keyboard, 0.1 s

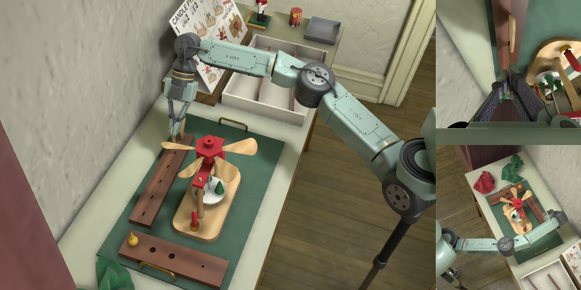R -102 993 947, -16 86 -48, 96 2 -29, 2. Base. Camera 1910, 2 75 66, 100 -3 0

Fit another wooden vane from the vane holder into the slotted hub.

> d4 r7 s1 k1 q2 j3 x2
